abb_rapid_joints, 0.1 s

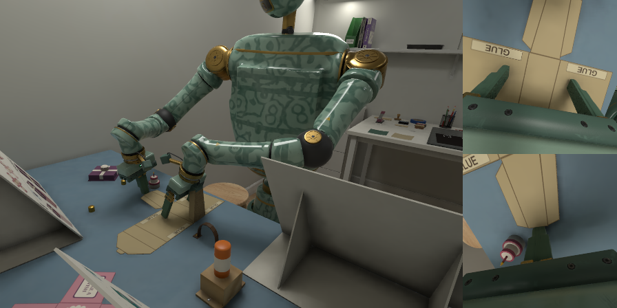R joints 30 39 -28 98 106 -141 -3, 407 -313 20, -21 1 -98, 98 -6 -21, 0. L joints 63 -5 -86 71 83 -75 4, 412 -163 16, -1 -38 -93, -100 3 0, 100. Torso joints 322. Base. Camera 954 333 454, -81 -47 -34, -52 85 4
T_ROB_R: MoveAbsJ [29.7,39.0,-27.8,97.9,106.0,-141.4,-2.9], vmax, fine, tool0;
T_ROB_R: g_MoveTo 0.0;
T_ROB_L: MoveAbsJ [63.3,-4.6,-86.3,71.4,83.0,-75.1,4.0], vmax, fine, tool0;
T_ROB_L: g_MoveTo 99.6;
Set_torso [322.2];
Set_base [0.0,0.0,0.0];

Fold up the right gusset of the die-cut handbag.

T_ROB_R: MoveAbsJ [31.1,39.9,-30.4,98.5,106.1,-140.5,-10.8], vmax, fine, tool0;
T_ROB_L: MoveAbsJ [62.8,-4.8,-86.4,70.4,82.5,-74.3,3.0], vmax, fine, tool0;
T_ROB_L: g_MoveTo 99.7;
Set_base [0.0,-0.1,0.0];
